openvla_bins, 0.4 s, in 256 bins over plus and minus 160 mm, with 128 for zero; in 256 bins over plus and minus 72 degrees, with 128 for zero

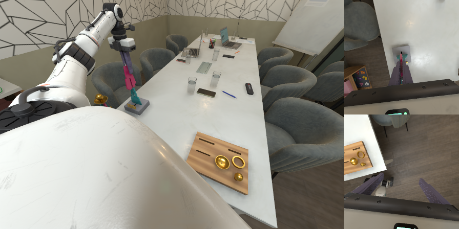R 524 228 135, 0 68 73, 66 55 -51, 128. L -251 -259 679, 0 68 73, 91 30 -28, 7. Base. Head 48 47. Camera 597, 0 -68 -73

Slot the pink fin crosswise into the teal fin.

128 128 128 128 128 128 255 128 145 145 128 128 128 1 128 128 128 128 128
